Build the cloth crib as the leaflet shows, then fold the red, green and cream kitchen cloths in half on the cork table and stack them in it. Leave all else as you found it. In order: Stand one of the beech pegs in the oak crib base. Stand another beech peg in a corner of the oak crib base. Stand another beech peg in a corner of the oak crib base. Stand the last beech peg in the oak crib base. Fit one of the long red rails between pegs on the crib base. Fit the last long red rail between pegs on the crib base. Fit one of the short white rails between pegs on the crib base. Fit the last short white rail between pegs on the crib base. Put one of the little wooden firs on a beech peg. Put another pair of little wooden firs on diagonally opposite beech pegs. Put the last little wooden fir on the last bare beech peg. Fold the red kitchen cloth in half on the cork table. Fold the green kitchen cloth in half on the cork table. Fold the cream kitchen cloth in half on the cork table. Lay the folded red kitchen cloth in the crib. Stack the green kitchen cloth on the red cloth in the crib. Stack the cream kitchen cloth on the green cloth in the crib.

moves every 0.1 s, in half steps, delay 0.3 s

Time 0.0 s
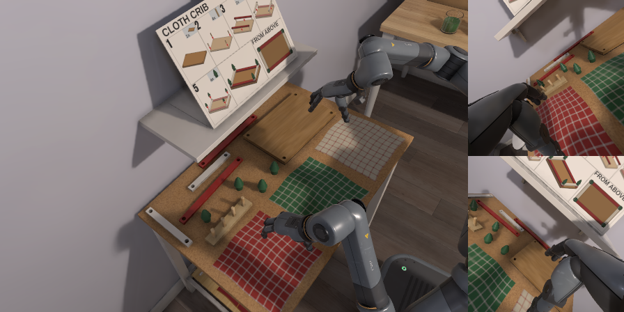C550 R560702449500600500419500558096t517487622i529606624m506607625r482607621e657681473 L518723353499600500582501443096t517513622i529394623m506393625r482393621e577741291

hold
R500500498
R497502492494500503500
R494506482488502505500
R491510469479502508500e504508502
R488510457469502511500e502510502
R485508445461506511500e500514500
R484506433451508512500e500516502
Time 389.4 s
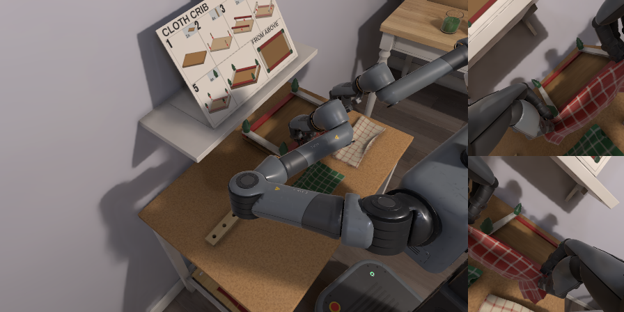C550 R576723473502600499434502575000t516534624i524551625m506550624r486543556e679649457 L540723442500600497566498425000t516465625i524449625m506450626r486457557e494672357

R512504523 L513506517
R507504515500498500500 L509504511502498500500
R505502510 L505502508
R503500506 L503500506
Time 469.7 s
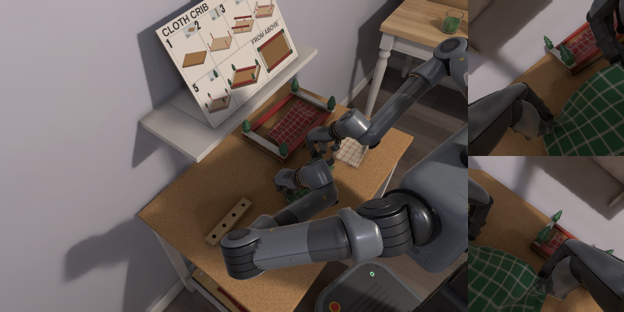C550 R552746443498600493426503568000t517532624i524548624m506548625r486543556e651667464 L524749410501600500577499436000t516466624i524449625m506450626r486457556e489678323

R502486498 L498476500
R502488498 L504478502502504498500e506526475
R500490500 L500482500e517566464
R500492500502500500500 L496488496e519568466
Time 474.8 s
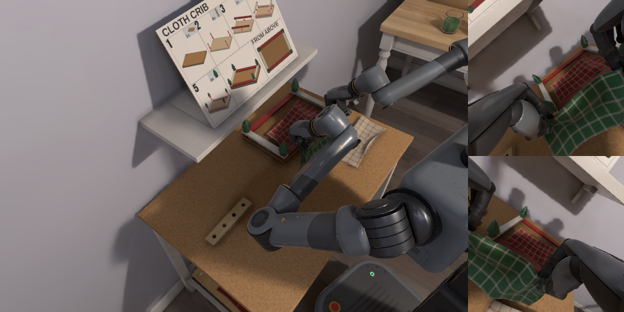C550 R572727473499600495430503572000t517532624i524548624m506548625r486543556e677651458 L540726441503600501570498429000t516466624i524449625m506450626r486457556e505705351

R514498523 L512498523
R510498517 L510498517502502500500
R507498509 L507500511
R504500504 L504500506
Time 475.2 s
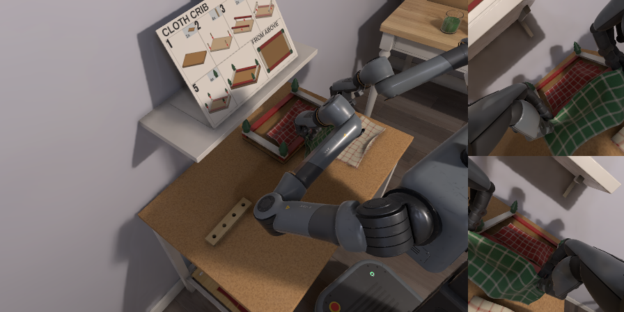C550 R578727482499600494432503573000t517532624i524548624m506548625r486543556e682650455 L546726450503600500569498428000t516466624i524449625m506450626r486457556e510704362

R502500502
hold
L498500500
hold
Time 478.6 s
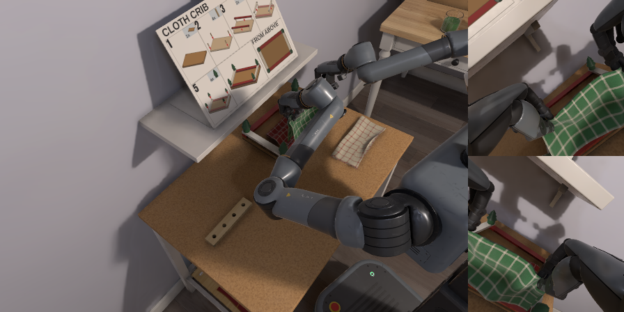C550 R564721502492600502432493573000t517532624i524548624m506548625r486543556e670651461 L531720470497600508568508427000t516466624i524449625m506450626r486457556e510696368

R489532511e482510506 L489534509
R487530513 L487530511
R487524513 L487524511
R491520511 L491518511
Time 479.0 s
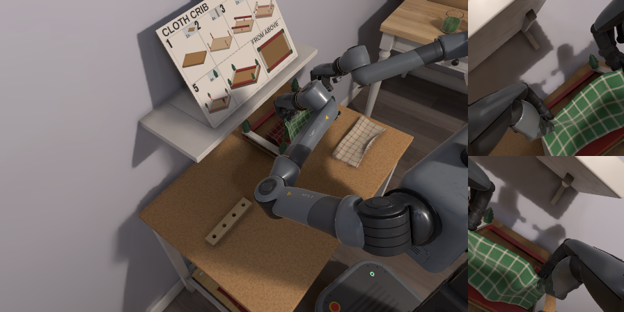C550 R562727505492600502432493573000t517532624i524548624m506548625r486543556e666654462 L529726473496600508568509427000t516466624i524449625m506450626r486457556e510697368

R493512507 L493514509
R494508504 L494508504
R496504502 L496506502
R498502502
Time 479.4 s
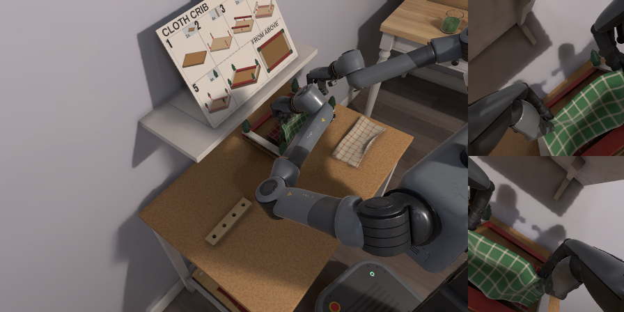C550 R559731507492600502432493573000t517532624i524548624m506548625r486543556e663656463 L527730475496600509568509427000t516466624i524449625m506450626r486457556e511698369

L500502500
L500500500
R500500500
hold
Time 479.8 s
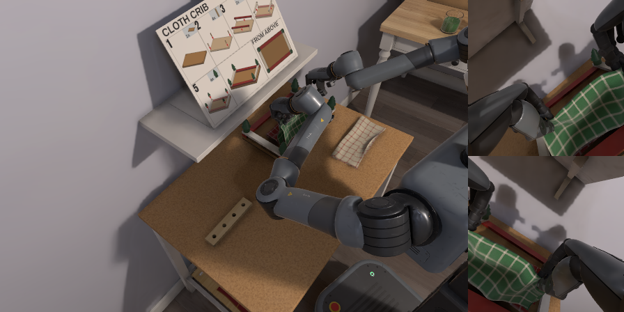C550 R559732507492600502432492573000t517532624i524548624m506548625r486543556e662657463 L526731476496600509568509427000t516466624i524449625m506450626r486457556e511698369

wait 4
R498502502 L498502500
R496506504 L498506502500498500500
R495512506500498500500 L496512504
R493514507 L494514504500496500500
R491516509500496500500 L494516504500496500500
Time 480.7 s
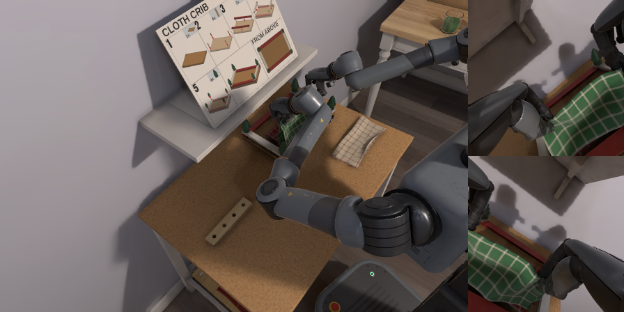C550 R558732508491600502432492573000t517532624i524548624m506548625r486543556e662657463 L526731476496600509568509427000t516466624i524449625m506450626r486457556e511698369

R489516509 L494518504500496500500
R489518511502496500500 L493520507500496500500
R489518511 L493518507
R491518511500498500500 L493518507500498500500
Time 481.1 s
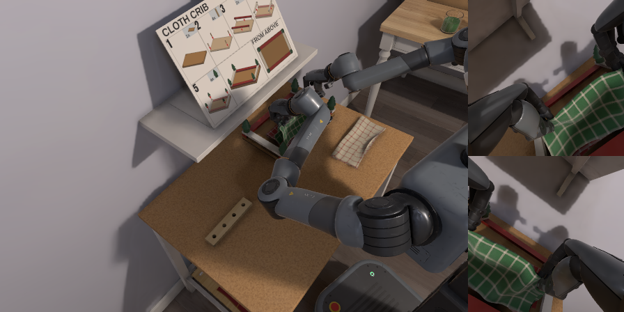C550 R557736510492600502431493572000t517532624i524548624m506548625r486543556e660659464 L525734477496600508570509429000t516466624i524449625m506450626r486457556e512699369

R489518509 L491518509
R489518509500498500500 L491518509500498500500
R489520509 L491516509
R491518511 L491518507
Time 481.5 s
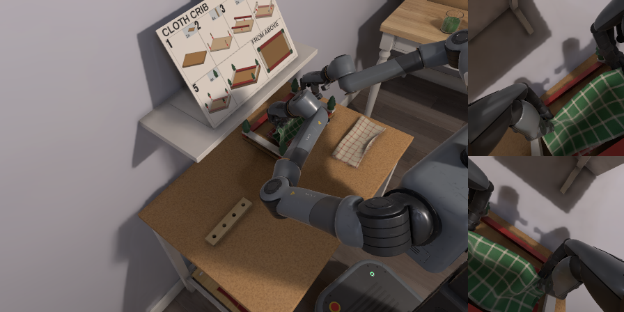C550 R554740512492600502429493570000t517532624i524548624m506548625r486543556e656662464 L523739478496600508572509431000t516466624i524449625m506450626r486457556e514700370

R489518509 L491518507500498500500e502496504
R489516511 L491518509
R489516511500498500500 L489514511
R489516511 L489516509
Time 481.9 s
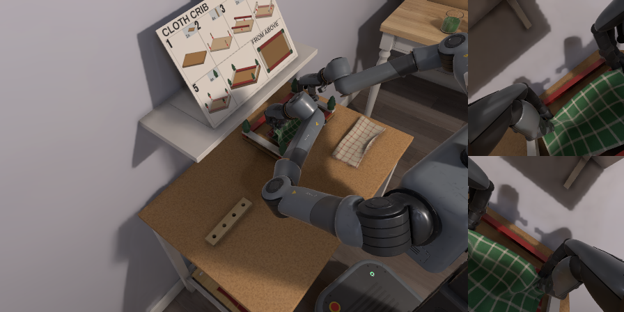C550 R552744514492600502429493570000t517532624i524548624m506548625r486543556e652664464 L521743480496600508572508431000t516466624i524449625m506450626r486457556e515700371

R487516509 L489516509
R491514509 L491514509502498500500
R493510507 L493510507
R495506506 L494506504
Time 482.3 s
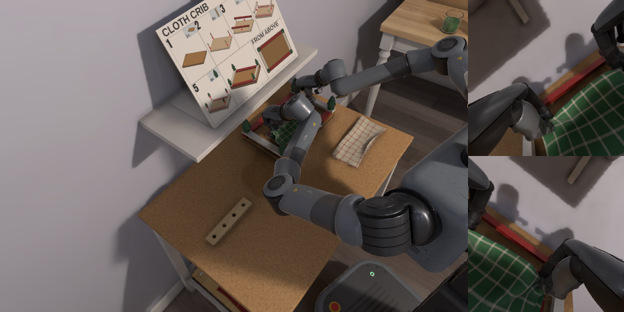C550 R549748517492600502428493569000t517532624i524548624m506548625r486543556e647668464 L518747483496600508573508432000t516466624i524449625m506450626r486457556e517700373

R494504503 L496504502
R496502502 L498502502m500509495
hold
R500500500 L500500500
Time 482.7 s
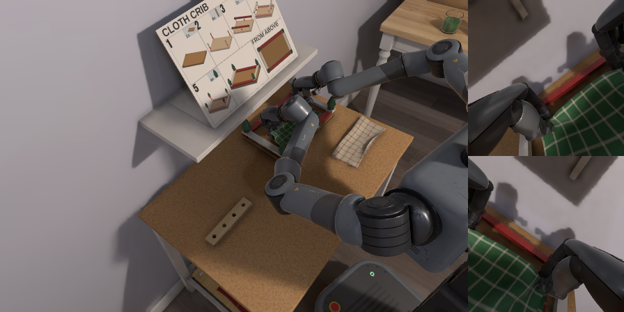C550 R548750518492600502428493569000t517532624i524548624m506548625r486543556e645669464 L517748484496600508573509432000t516466624i524449625m506450626r486457556e517700373

L500500500
R500500500
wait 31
R498500502t501511497i500497499m500496497r500500501 L498498500t502487496i500505498m500505497r500500501
R496498504t501501499i501509502m500509500r500499505 L498498502t501499498i501493500m500492499r500501505
R494498504t500491500i502522502m500522500r500500507 L496496504t501511500i502484501m500481500r500500507
R494496504t500487500i502525500m500519500r500498508 L496494504t501516500i502481500m500477500r500502508
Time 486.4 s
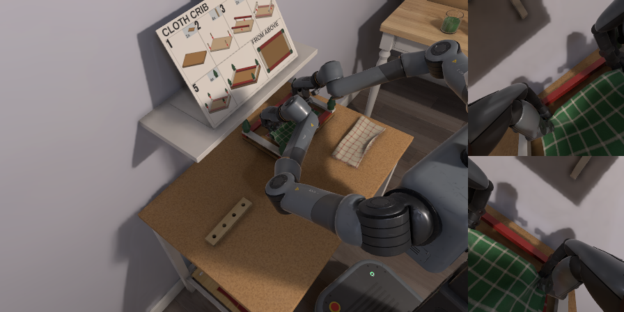C550 R548750518492600502428493569000t517532624i524548624m506548625r486543556e644669464 L517749484496600508573509432000t516466624i524448625m506450626r486457556e518700374

R494494504m500517500r500498506 L496492502i501485499m500483499r500502506
R494490504i501508499 L498490502i501491499m500492499
R496490504e492490501 L498488502
R498488504e496486500 L498488500
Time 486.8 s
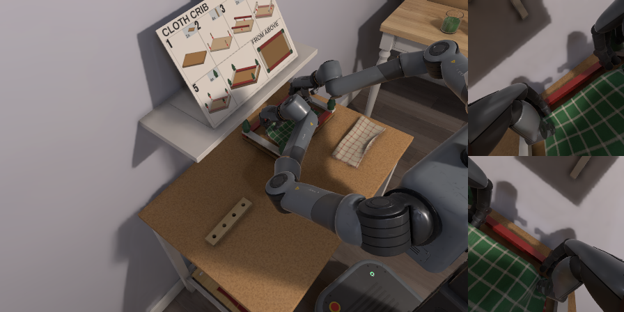C550 R546749519492600502428493569029t517523624i526569625m506568625r487541565e643669464 L516748485496600509573509432029t517476624i525432626m506430625r487459565e518700374

R498486502 L500490498
R500488500 L500490498
R500488498 L500490500
R502490498 L500492500
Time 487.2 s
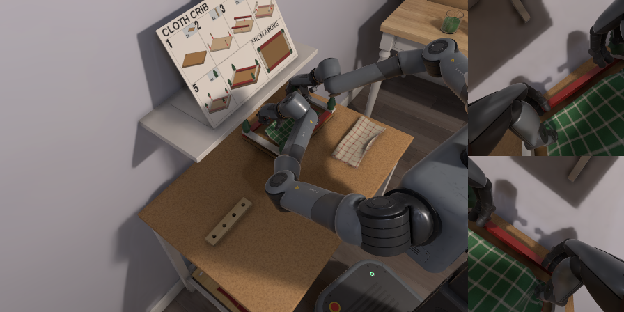C550 R546748520492600502428493569038t517520623i526574624m506574625r487540567e642667464 L516746485496600509573509432038t517481624i526426625m506426624r487460567e517699374

R500492498 L502494500
L500496498
R500498500 L500498498
R502498500
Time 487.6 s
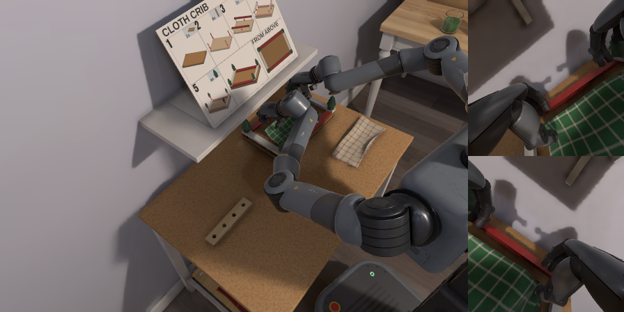C550 R546745520492600502428493569038t517520623i526574624m506574625r487540567e642666464 L516744485496600509573509432039t517481624i526426625m506426624r487460567e517699374

L500498500
hold
hold
hold
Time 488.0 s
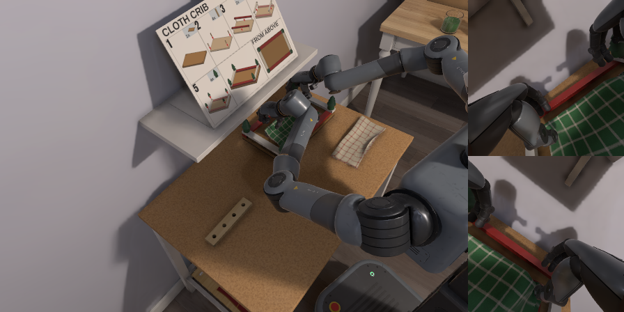C550 R546745520492600502428493569038t517520623i526574624m506574625r487540567e643666464 L516743485496600509573509432039t517481624i526426625m506426624r487460567e517699374

R509496491t500502500m500499500 L511496491t500497500i500502500m500501500
R522492480t500507499i500498500m500497499r500501499 L524492480498500500500t500492499i500503499m500503499r500499499
R539488469502498498500t500502500i500500501m500499500r500501500 L537488469t500497500i500501500m500501500r500499500e489502485
R551486460t500505500i500498500m500497500r500500499 L547486460498502500500t500501500i500501500m500501500
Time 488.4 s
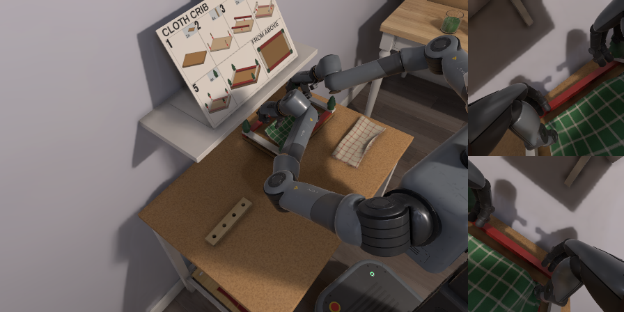C550 R546744519492600502428493569037t517520623i526574624m506574625r487540567e644665464 L516743484496600508573509432038t517480624i526426625m506426624r487460567e517699374

R558482451500500496500t500498501i500499500m500500501r500500501 L556484453496500500500r500500501
R562484447 L562484449496498498500t500502500
R564484446498498496500t500497500m500501500 L564482448496498498500
R566484446497496494500e565470484 L564482446496498498500e499512488
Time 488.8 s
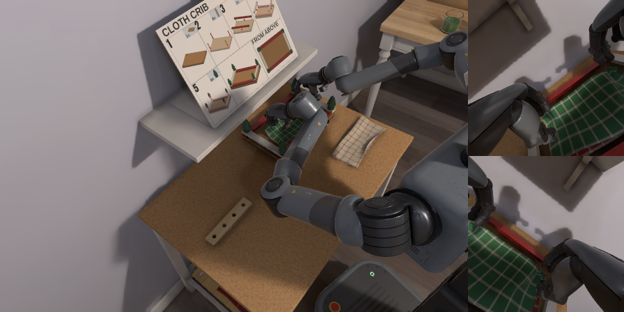C550 R555742513493600503427493568031t517525623i526573625m506572625r487540566e653663464 L524741478496600507573508432033t517477623i526428625m506428624r487459567e515700371

R566484446e563468481 L564482446496498498500e501510492
R566484446499498494500 L564484446496498496500e506512496
R568488448497498494500 L566490452496498496500
R568494456498498496500 L569496460494498499500
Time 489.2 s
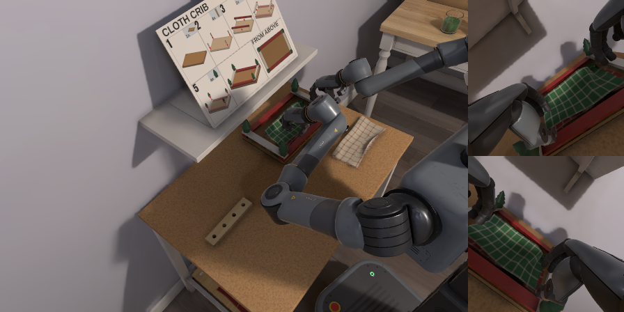C550 R568738501496600503427495568034t517522623i526572625m506572625r487541567e668658462 L538737466497600505574506433034t517479623i526428625m506428624r487459567e514703368

R572504468498498496500 L572504470
R574512478498496496500 L574512478496498500500
R577520487 L577520485496498500500
R578528495498498498500 L576528494496498500500
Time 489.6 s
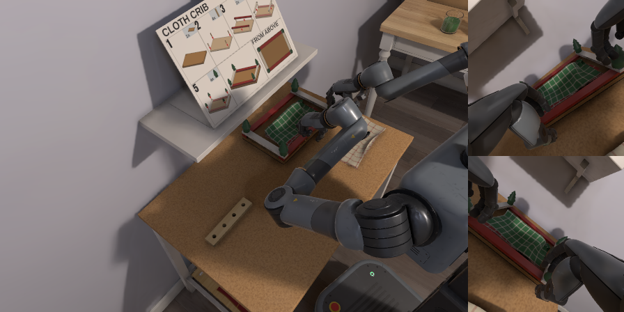C550 R583736491498600503426497567034t517522623i526572625m506572625r487541567e682653456 L552735456498600503575503434034t517479623i526428625m506428624r487459567e517707367

R574538502 L572536498e538504527
R567544504498500498500 L564542499e526490528
R553544506498500498500 L550542500498500498500e522492522
R537540505 L534538501e521500512
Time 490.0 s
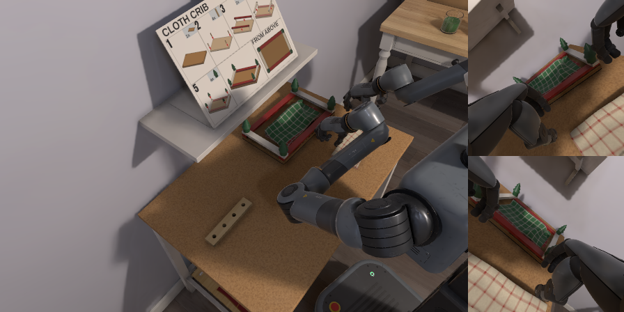C550 R599740488500600501424499565034t517522623i526572625m506572625r487541567e693651449 L568740454498600500576502435034t517479623i526428625m506428624r487459567e526710372

R524532504 L522530502
R514524503 L512524503500500500500
R508516501 L508516501
R504510502 L504510502
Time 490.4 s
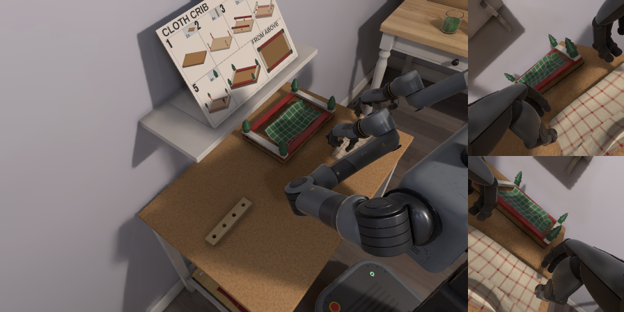C550 R610749489501600500424500565034t517522623i526572625m506572625r487541567e698652445 L578749454498600499576501435034t517479623i526428625m506428624r487459567e531709376

L502506500
R500502500
hold
hold
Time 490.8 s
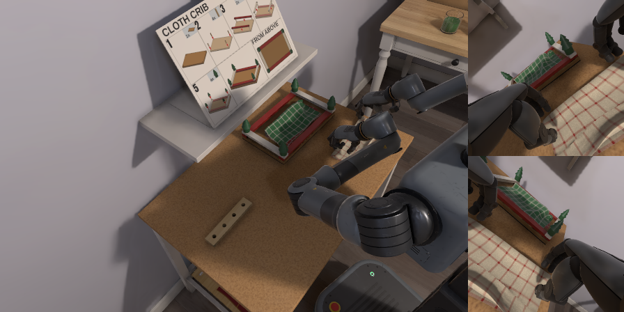C550 R611753490501600500424500565034t517522623i526572625m506572625r487541567e698653445 L580752454498600499576501435034t517479623i526428625m506428624r487459567e533710376

hold
R500502500 L500502500
R500506500 L500506500
R500510500 L500508500
R500512500 L500510500
R500512500 L500512500
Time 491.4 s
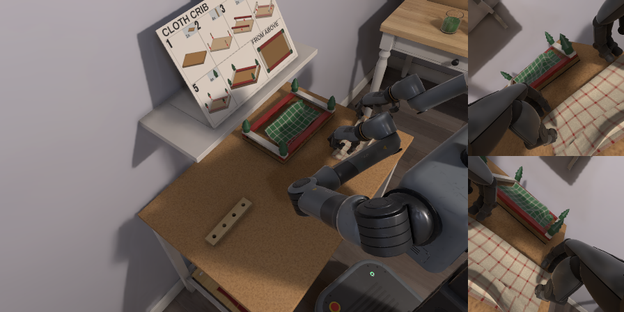C550 R611753490501600500424500565034t517522623i526572625m506572625r487541567e698653446 L580752454498600499576501435034t517479623i526428625m506428624r487459567e533710376

R500514500 L502514500
R500516500 L502514500
R500514500 L500514500
R500512500 L500512500
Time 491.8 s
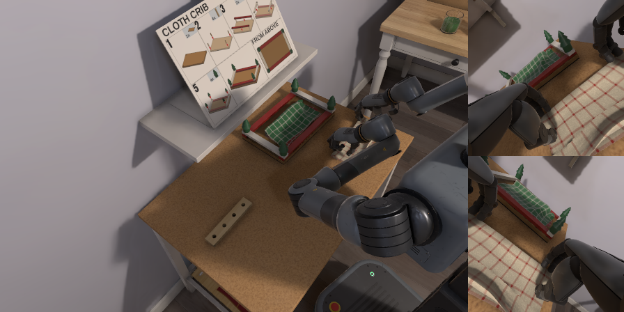C550 R611756490501600500424500565034t517522623i526572625m506572625r487541567e697655446 L580755454498600499576501435034t517479623i526428625m506428624r487459567e533711376

R500510500 L500510500
R500508500 L500508500
R500506500
L500502498
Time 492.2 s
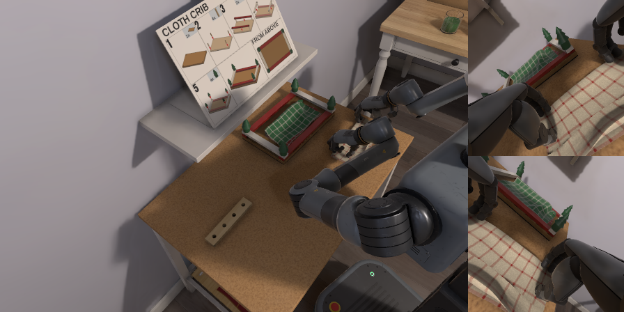C550 R611759490501600500424500565034t517522623i526572625m506572625r487541567e696657447 L580758454498600499576501435034t517479623i526428625m506428624r487459567e534712375

L500502498
L500502500
hold
Li500499500
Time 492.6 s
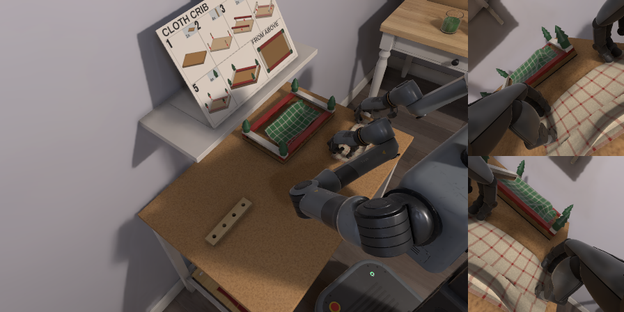C550 R611760490501600500424500565034t517521623i526572625m506572625r487541567e696658447 L580759454498600499576501435034t517479623i526428625m506428624r487459567e534712375

hold
R500502500
hold
Rt500503500i500497500m500497500 Lt500498500i500502500m500502500
R496502502t500505500i500495500m500495500 L498502502t500496500i500504500m500504500
R494502504 L494502504t500496500i500504500
R494504504t500504500i500496500m500495500 L493502507t500495500i500505500m500504500
R494504504i500499500m500499500 L493504507t500499500i500501500m500499500
Rt501507499i500497499m500497499r500500498 Lt501495499i500501500m500501500r500500499
Rt501511498i500495499m500496499r500500497 Lt501491498i500503499m500504499r500500497
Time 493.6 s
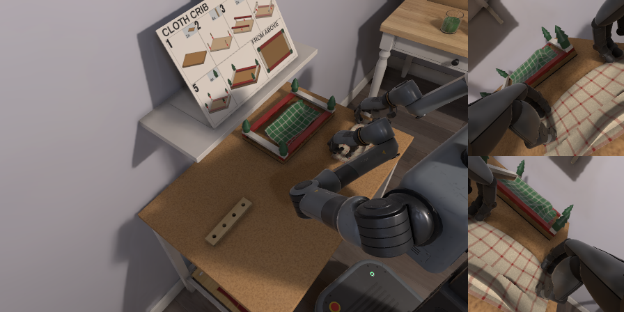C550 R611760490501600500424500565027t516524624i525568625m506568625r487541567e696658448 L580759455498600499576501435029t517476624i526431625m506431624r487459567e534712375

Lt501490498i500504499
Rr500500497 Lr500500497
R500502502i500497500m500498500r500500497 Li500503500m500502500r500500497
Rt500501500i500499500r500500497 Lt500497500m500502500r500500497
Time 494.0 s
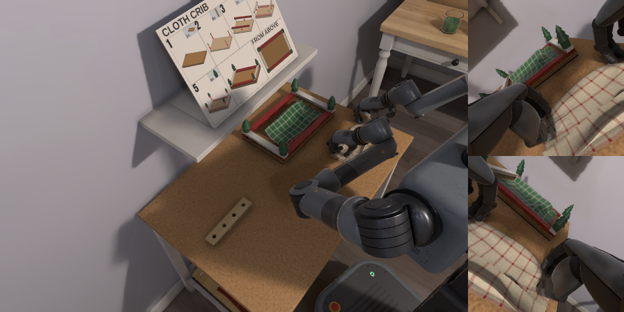C550 R610760491501600500424500565020t517528623i525565624m506565624r487541565e695658448 L579759455498600499576501435023t517473623i525434624m506433624r487459566e534712375

Rt500498500r500500497 Li500503500r500500497
Rt500498501r500501498 Lm500502500r500500497
Ri500499500r500501500
R500502502t500504500i500497500m500498500r500501500 L500502500t500497499i500504499m500502499r500499497
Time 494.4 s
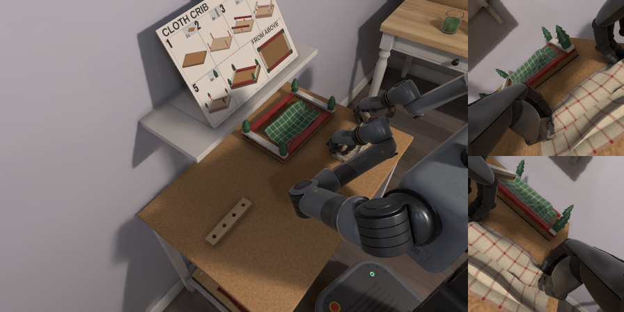C550 R610760491501600500424500565011t517535622i525562624m506562624r487541561e695658448 L579759456498600499576501435012t517465622i525436624m506437623r487459561e534712375

R498502502t500505499m500497500r500501499 L498502502m500502499
R496502504i500496499m500497499r500501497 L496502502m500502500
R496502504t501505499i500496499m500497499 L496502502t500498500r500499499
hold
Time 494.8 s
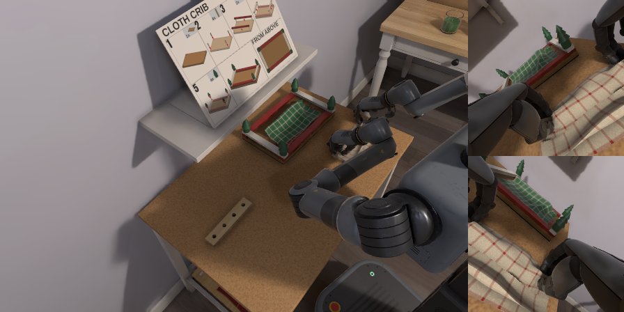C550 R610760491501600500424500565011t517534623i525561624m506561624r487542560e695658448 L579759456498600499576501435010t517464622i525438624m506439623r487459559e534712375

R498500502r500500499 Li500501500m500501500
Ri500498500m500498500 Lt500498500i500502500m500501500
Rt500502499
Lt500498500m500502500
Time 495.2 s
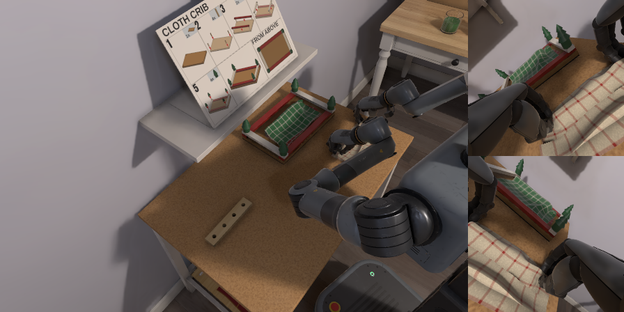C550 R609760492501600500424500565002t518539622i524558623m506558623r486543557e695659449 L578759456498600499576501435005t517462621i525441623m506441623r486458557e534712375

Rt500503499i500498499m500499500 Lt500497500i500502500
Lt500497499
Li500503500m500502500
Ri500498500 L500502500t501497499m500503499
Li500503499
Rm500499500 Li500503499
hold
Ri500498499
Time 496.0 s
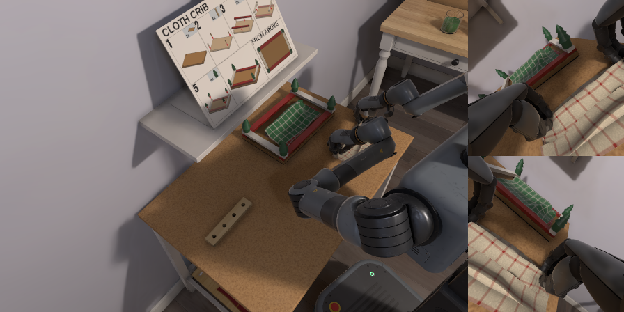C550 R609760492501600500424500565000t517540621i524557624m506556623r486542557e694659449 L578759456498600499576501435000t517459621i524443624m506444623r486458557e534712375

Rt500505499i500497499m500498499 Lt500495499i500504499m500502500
Rt501507498i500496499m500497499 L500500500t501494498m500503499
R500498498 L500498500t501494498i500505499
R500496498t501507498i500495499m500497499 L500496500t501494498m500503499
R500494500m500497499 L500494500
R500492500t501508497 L500492500t501494498m500503499
R500490500i500494498m500497499 L500490500i500504499
R500490500 L500490500t501494498m500504499
